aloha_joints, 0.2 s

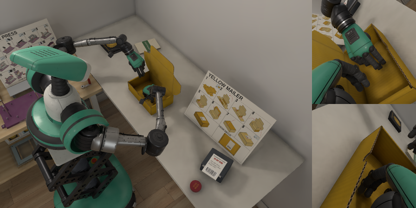R joints 75 36 -81 93 88 -51 -43, 505 -1 818, 16 2 -99, -1 100 2, 27, tips 16 27 124, 23 69 125, 6 70 125, -10 40 65, -22 39 58. L joints 72 54 -61 100 98 -66 -51, 520 143 918, 17 -1 -98, -7 100 -2, 42, tips 15 -17 124, 24 -74 125, 7 -74 125, -9 -40 63, -22 -40 57. Torso joints 221. Base. Camera -42 -839 2061, 35 50 -79, 81 -58 -1
[1.256, 0.942, -1.065, 1.749, 1.704, -1.151, -0.887, 0.44, 0.015, -0.017, 0.124, 0.024, -0.074, 0.125, 0.007, -0.074, 0.125, -0.009, -0.040, 0.063, -0.022, -0.040, 0.057, 1.315, 0.621, -1.413, 1.627, 1.544, -0.886, -0.756, 0.28, 0.016, 0.027, 0.124, 0.023, 0.069, 0.125, 0.006, 0.070, 0.125, -0.010, 0.040, 0.065, -0.022, 0.039, 0.058, 0.221, 0.000, 0.000, 0.000]

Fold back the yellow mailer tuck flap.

[1.301, 0.986, -1.064, 1.804, 1.711, -1.105, -0.739, 0.43, 0.015, -0.018, 0.125, 0.024, -0.074, 0.125, 0.007, -0.074, 0.125, -0.009, -0.041, 0.065, -0.021, -0.040, 0.058, 1.302, 0.613, -1.425, 1.603, 1.536, -0.880, -0.772, 0.32, 0.015, 0.024, 0.124, 0.024, 0.070, 0.125, 0.006, 0.070, 0.125, -0.010, 0.040, 0.064, -0.021, 0.039, 0.058, 0.220, 0.000, 0.000, 0.000]
